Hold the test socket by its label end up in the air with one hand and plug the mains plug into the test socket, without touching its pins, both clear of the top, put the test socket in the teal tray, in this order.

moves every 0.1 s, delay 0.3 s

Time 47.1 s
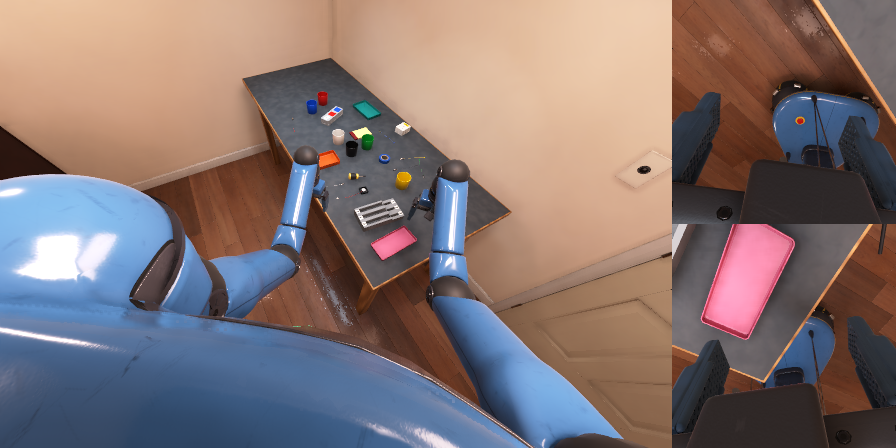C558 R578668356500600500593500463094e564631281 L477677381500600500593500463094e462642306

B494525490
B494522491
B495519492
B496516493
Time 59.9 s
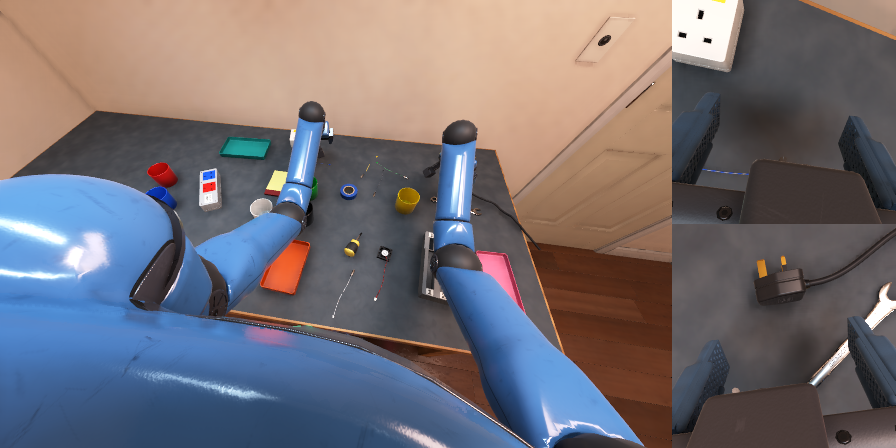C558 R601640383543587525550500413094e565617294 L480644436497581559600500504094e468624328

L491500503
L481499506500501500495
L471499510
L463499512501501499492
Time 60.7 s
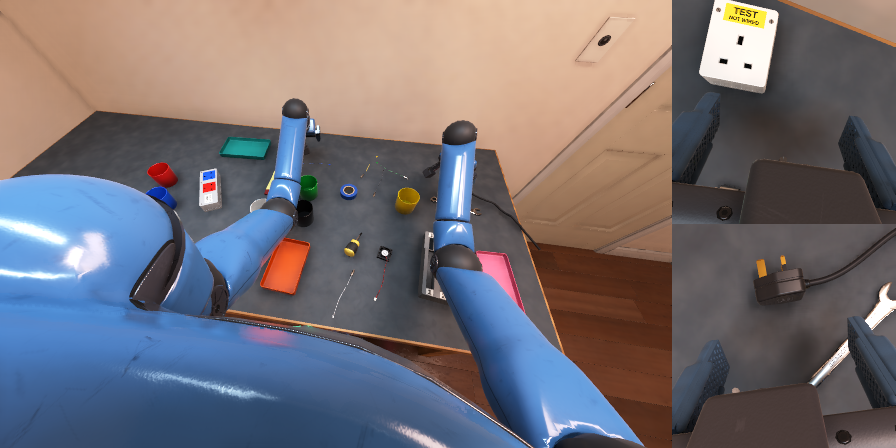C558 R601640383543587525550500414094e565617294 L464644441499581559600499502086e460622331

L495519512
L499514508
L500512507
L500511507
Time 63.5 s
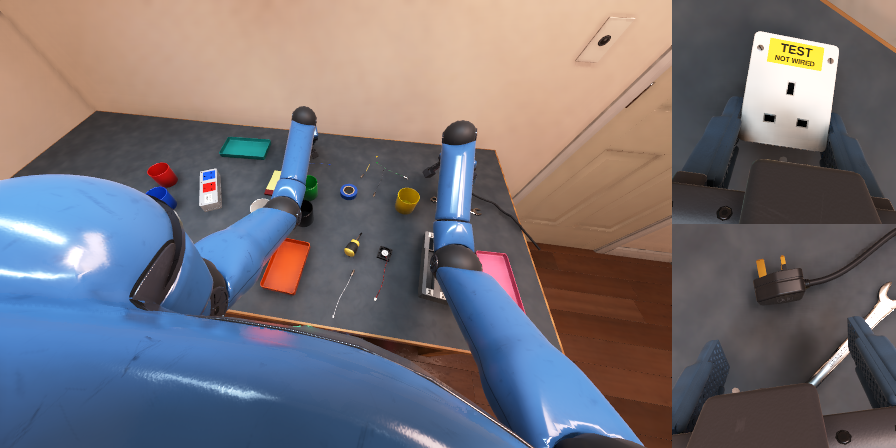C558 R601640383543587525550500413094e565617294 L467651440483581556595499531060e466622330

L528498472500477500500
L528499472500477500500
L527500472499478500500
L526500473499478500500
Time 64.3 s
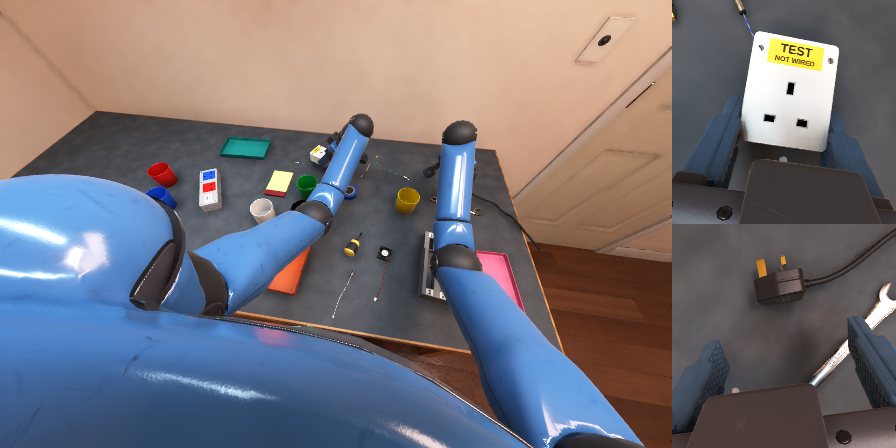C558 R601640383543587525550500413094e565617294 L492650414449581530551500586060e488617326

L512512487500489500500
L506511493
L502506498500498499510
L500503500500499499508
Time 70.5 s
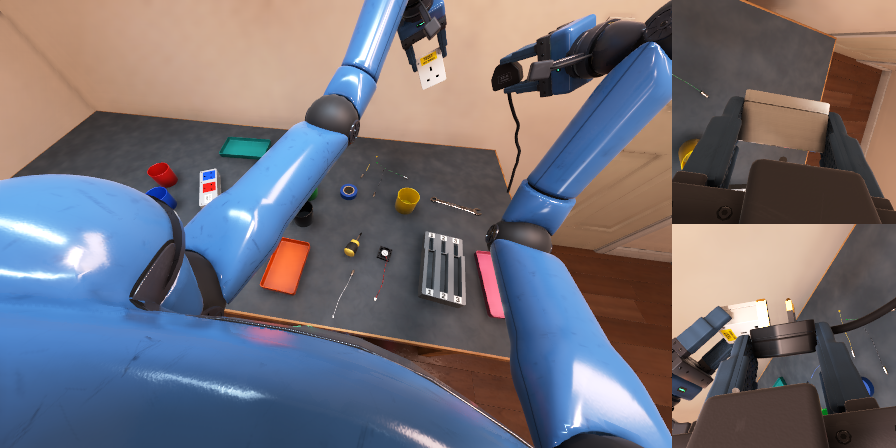C558 R583556378475553581542581460047e586598300 L563562413553580527585451481059e500561341

R477491516502496508500 L512479483506509501500
R493495515501498505500 L506489491
R503500512
hold
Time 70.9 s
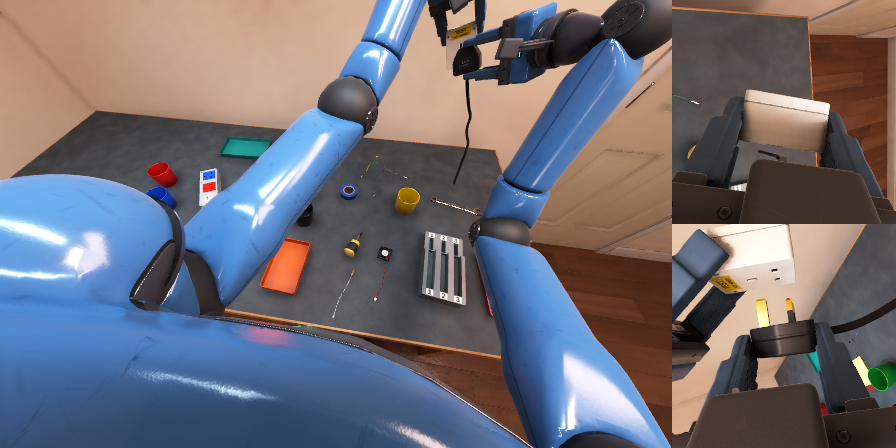C558 R566552384459545580530589466047e580597302 L571548404556579527580458458059e505554337

R501500502
hold
hold
L500499499500501500500
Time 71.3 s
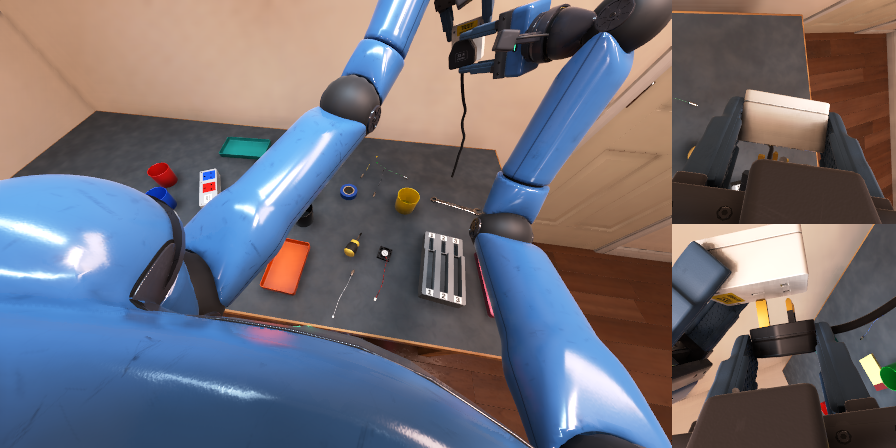C558 R567552387458544579528590466047e580596302 L572548403556578527580458458059e505554336

hold
hold
hold
R500499499501500499500
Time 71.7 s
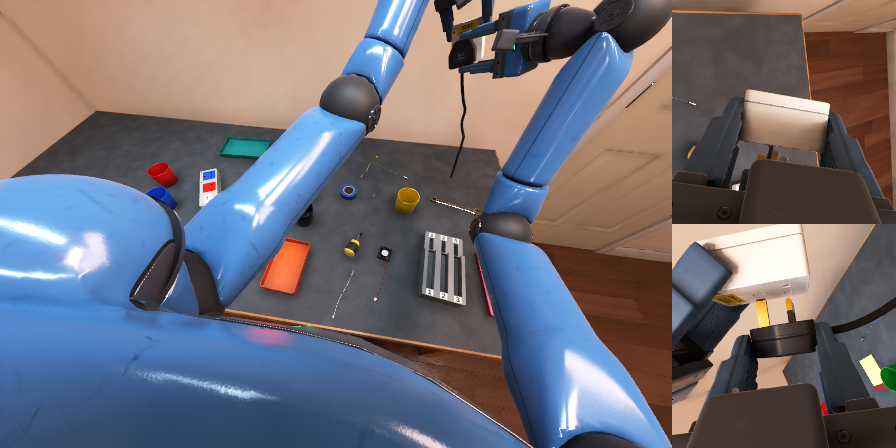C558 R566552387458544580528590466047e580596303 L572547403556578527580458457059e505553337

hold
R501499500
R502500501
R502500502
R502500503
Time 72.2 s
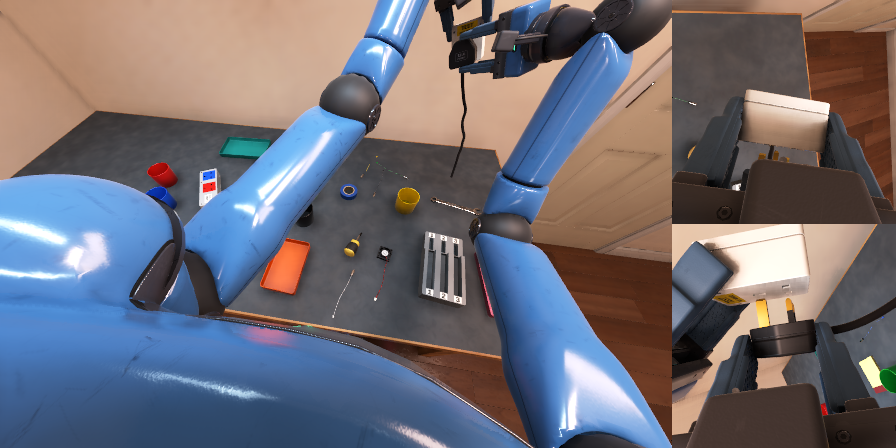C558 R567552387458543580529590466047e580596303 L572548403556578526580458457059e505553337

R502499503
R502500503
hold
hold
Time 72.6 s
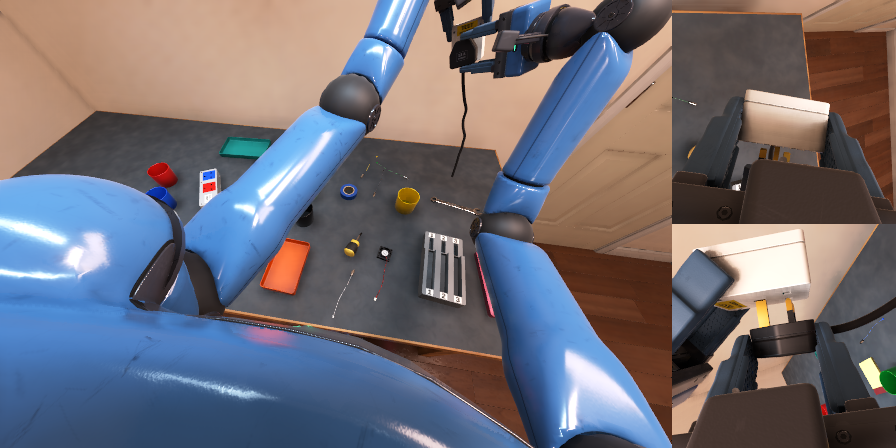C558 R568552388458543580529590466047e580595303 L572548403556578527580458457059e505553337

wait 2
R501499500
R502500502
R503500504
R504500505
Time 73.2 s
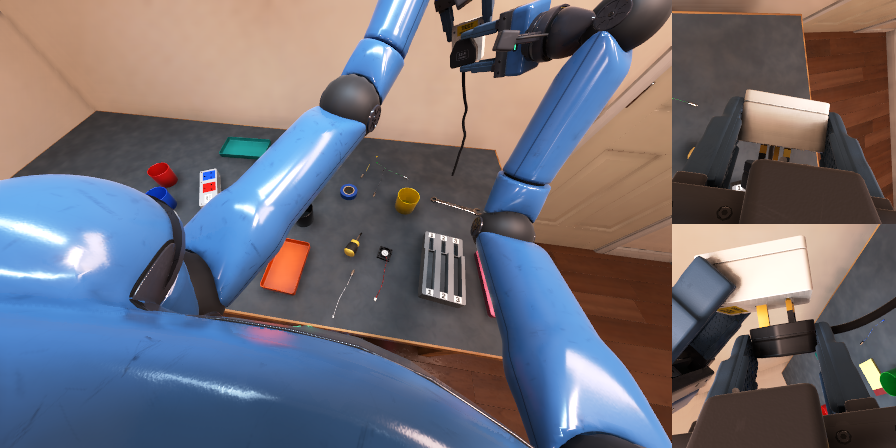C558 R568552389458543580529590466047e580595303 L572548403556578527580458457059e505553337

R504501506
R505501506 L498499497
R504501506
R504501505
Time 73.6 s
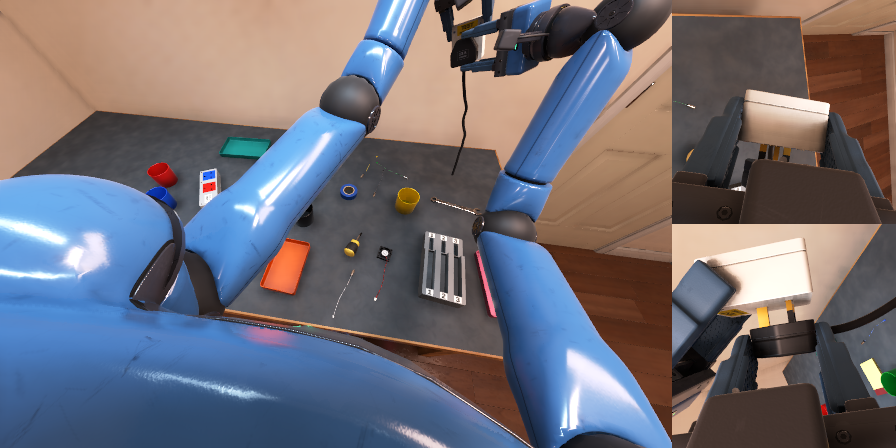C558 R569552390457543580528590467047e581594303 L572548404557577528579457457059e505554337

R504501504
hold
hold
R500500498500502499512
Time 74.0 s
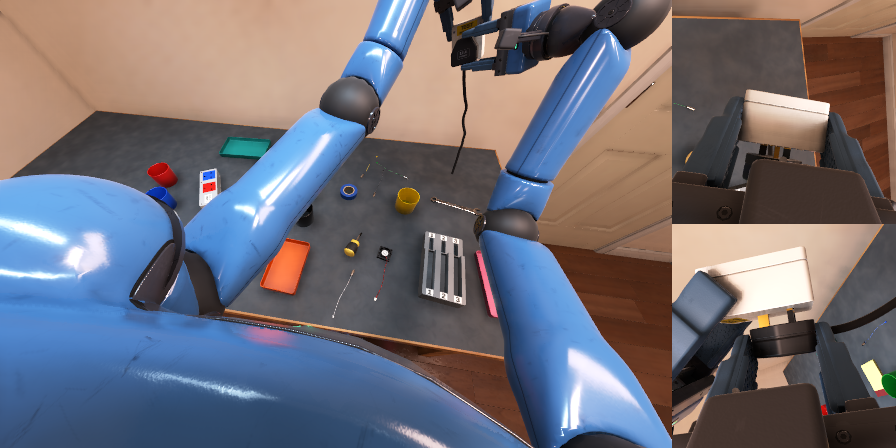C558 R569553392457543579528590467047e581594303 L572548404557577528580457457059e505554337

R498498493501501498518
R499494488504497495500
R503491484509492491525
R507491486514486487500
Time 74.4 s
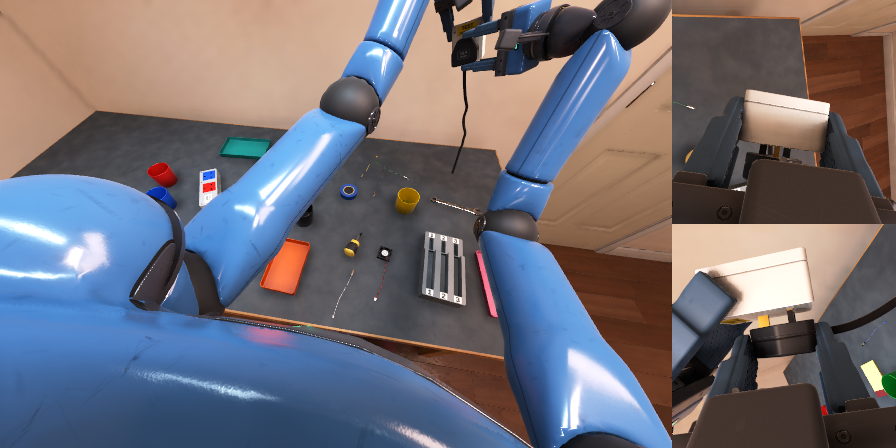C558 R569552390458543580529590467047e581595303 L572548403557578527579457457059e505554337

R510493491518482485505
R512497497520480483500
R512500503520480483506
R512500506521480482500
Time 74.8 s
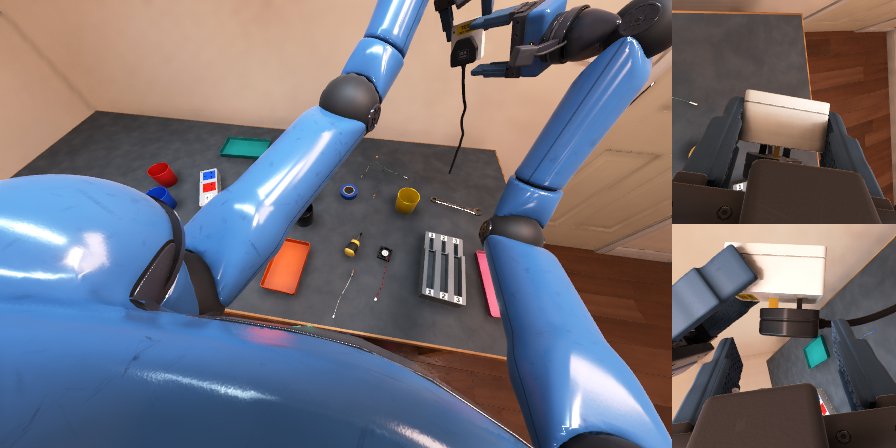C558 R572549385449535579549587493077e586596300 L572547403556578527580458457059e505553337

R512501507521479482505
R512501506521479482500
R511502506521480482500
R507503507521480483500
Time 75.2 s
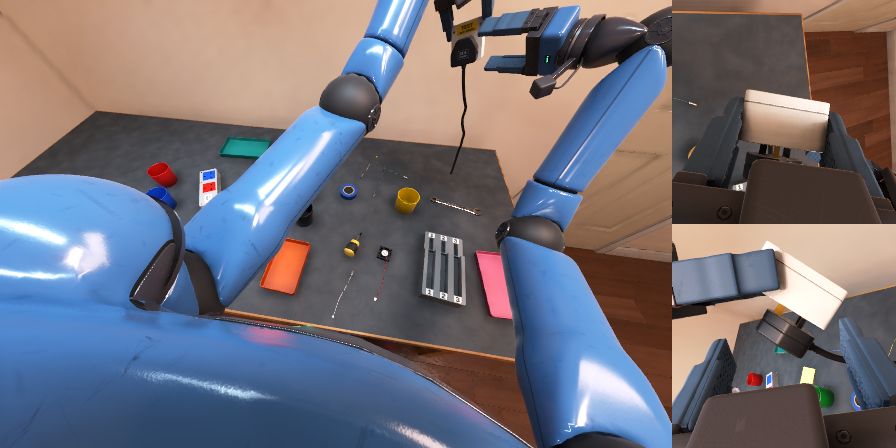C558 R577549387436528572564570530087e591595299 L572548403556578527580458457059e505553337

R501504508520481483500
R492506511518483484500
R482507514516485487494
R473509517509491492500
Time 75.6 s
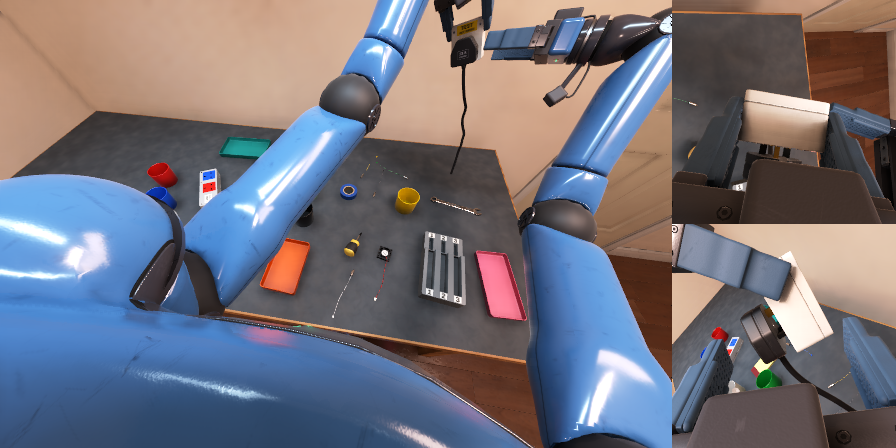C558 R580551391421526556561533572088e596582300 L572548403556578527580458457059e505553337

R470510518503498497492
R477507513
R489504507500501500460
R497501502500500500460
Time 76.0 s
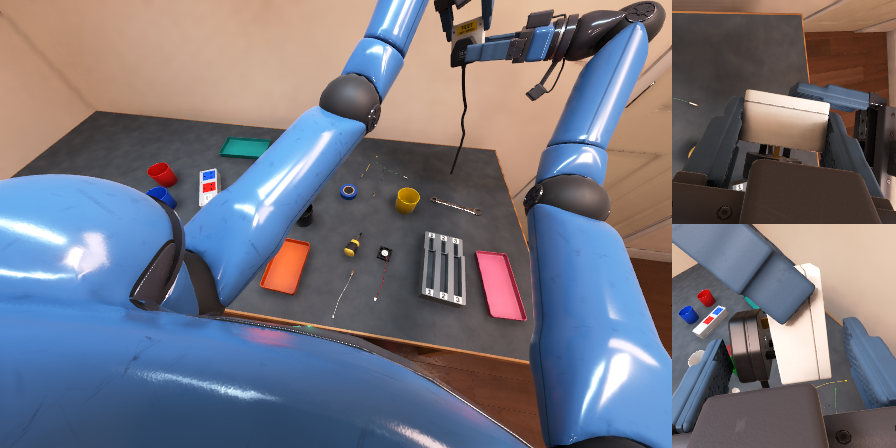C558 R572554397417528548553514584085e593574303 L572548403556578527580458457059e505553337

R499501501500500500460
R498500500500500499460
R497500500500500499460
R497500500500500499460
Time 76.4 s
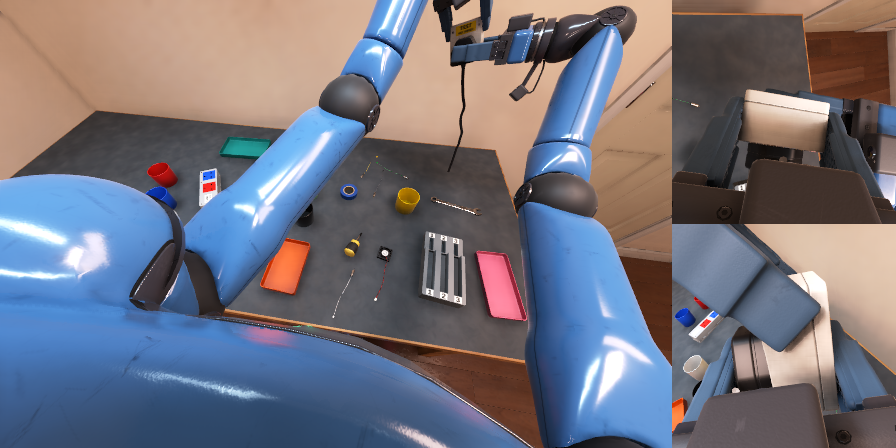C558 R568556400417528548553515584061e589574305 L571548403556578527580458456059e505554337

hold
hold
hold
hold
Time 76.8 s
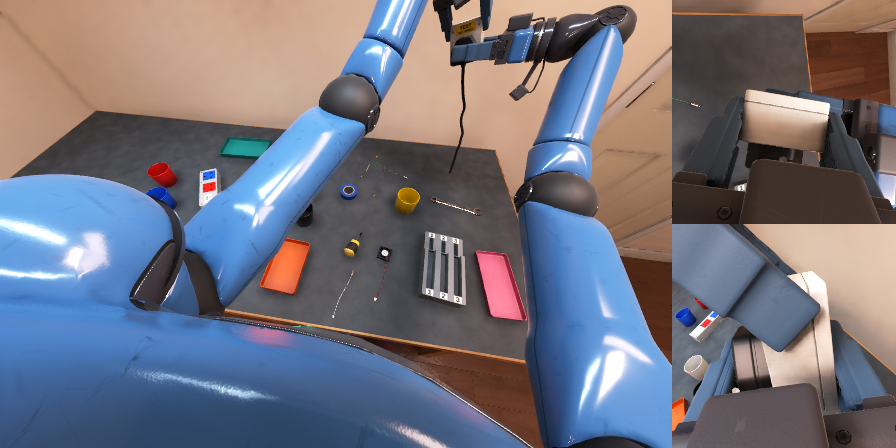C558 R568556400417528548553515584061e589574305 L571548403556578527580458457059e505554337

hold
hold
hold
hold
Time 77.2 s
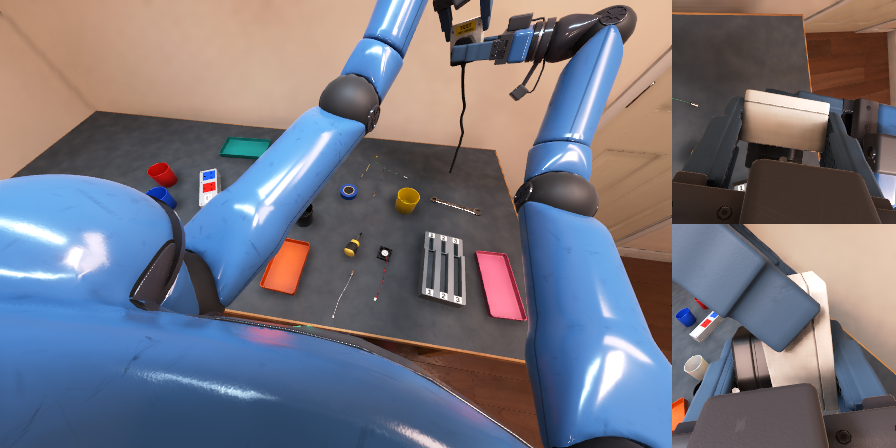C558 R568556400417528548553515584061e589574305 L571548403556578527580458457059e505554337

hold
hold
hold
hold
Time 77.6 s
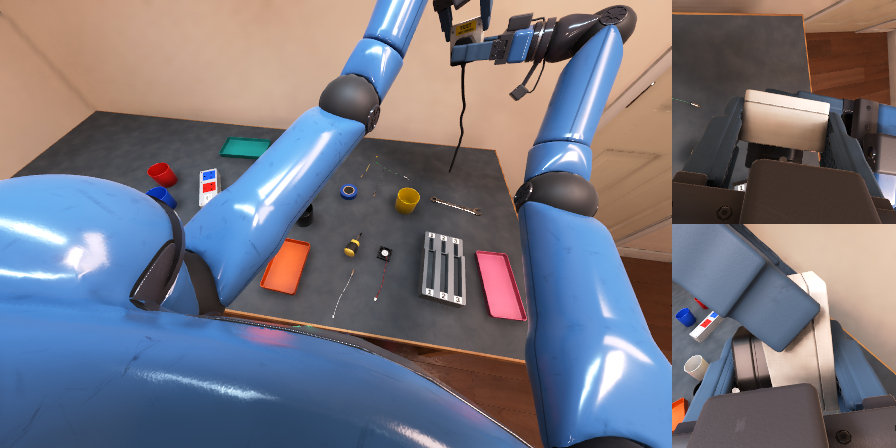C558 R568556400417528548553515584061e589574305 L571548403556578527580458457059e505554337

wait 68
R500499499500500500500
hold
hold
hold
hold
hold
hold
R500499499
hold
R500499499500500500516
R499500500
hold
hold
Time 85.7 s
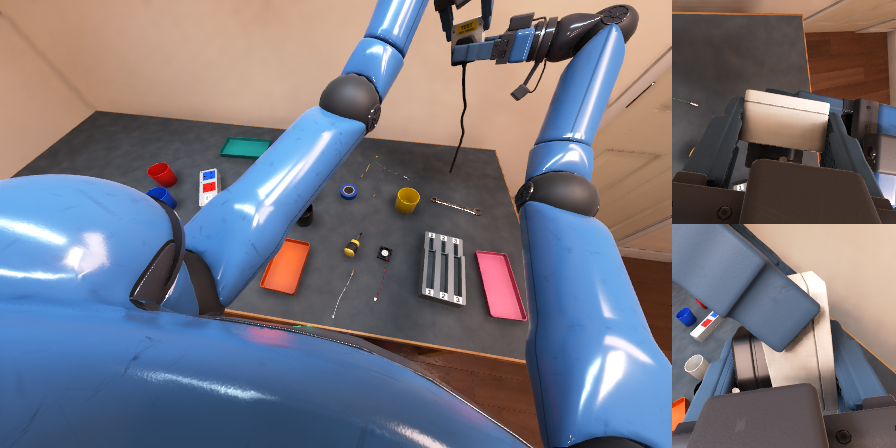C558 R568556400417528548553515584061e590574305 L572547403556579527580458457059e505553337

R500499499
hold
R502498498500500500503
R509496494501501499500
R519493488501501499507
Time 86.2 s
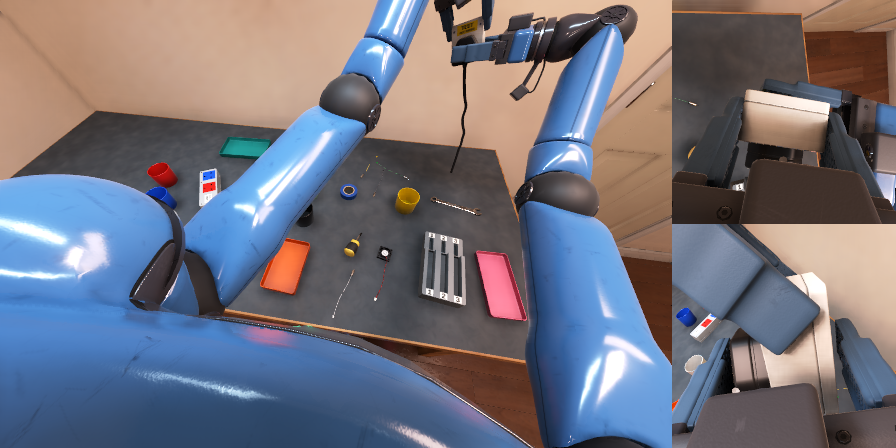C558 R568556400417528548553515584077e589574305 L572548403556578526580458457059e505553337

R531490481500500500500
R534486478500499501507 L495498501499497498500
R522487482501498501500 L478497507497491493500
R507489489502497501500 L462498512495485489500
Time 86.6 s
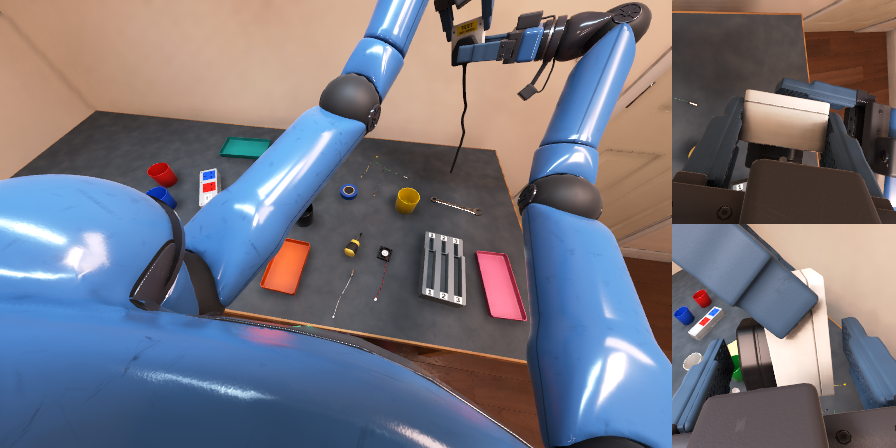C558 R572555397417529549554514583087e592575304 L572548403556578526580458457059e505553336

R497490494502497501500 L455504513493481486500
R494491496502497501500 L456510512492480484500
R495491495502497502500 L459518513491480484500
R497492495502498502500 L460523516490480484500
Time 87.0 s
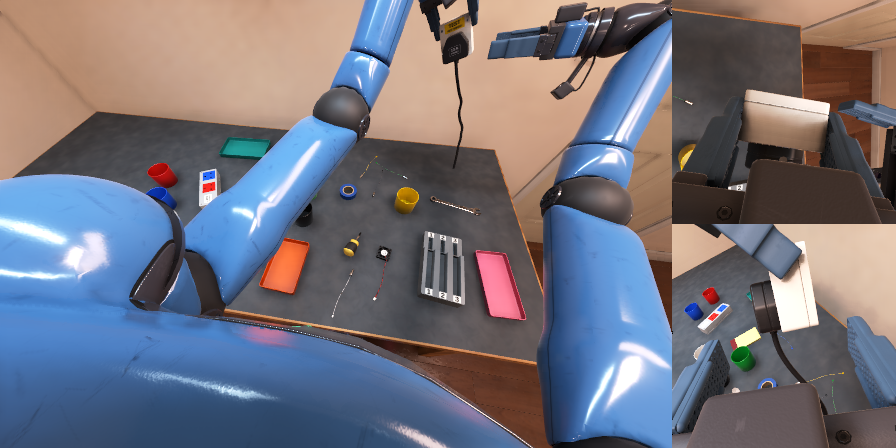C558 R582549390416526547551514585094e597572301 L563547406559574531580449469059e500561341

R498493495502498502500 L457523521489481485500
R498494496 L453520526489482486500
R497494497501499501500 L449518528490483486500
R496495497501498501500 L448517528490483486500
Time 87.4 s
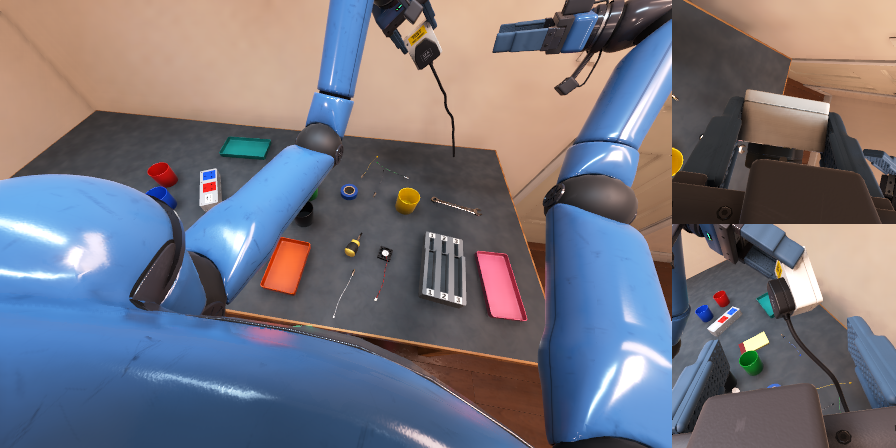C558 R581546388413523544548512587094e598572301 L545554412565564541570429501059e489581344

R497496497 L448516526489483485500
R498496497501499500500 L448516524489483485500
R499497497 L447518521488482486500
R499497497 L446520517488482486500
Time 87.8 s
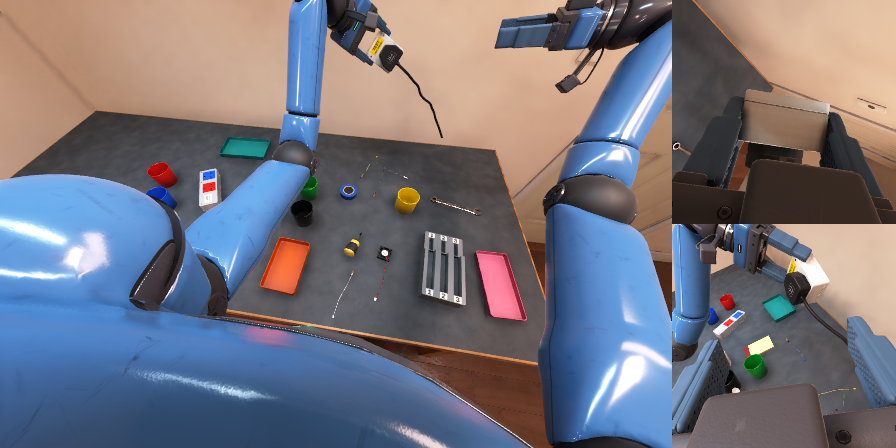C558 R579543387412521542545512589094e598571301 L521564425566556550546417533059e470593346

R499497498 L446522514488482485500
R499498498 L445522512487481485500
L445522508487481485500
L444521506488481486500
